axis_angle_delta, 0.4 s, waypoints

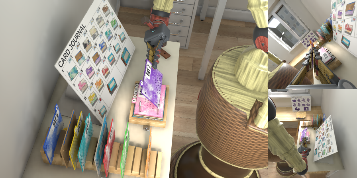R 387 81 922, -30 95 -7, 75 19 -64, 2. Camera 99 953 1876, 24 -59 -77, -90 -43 5

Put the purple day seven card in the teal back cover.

position: 0.4 0.2 0.9; rotation: -0.39 0.92 -0.10 40.6; gripper: 0.0
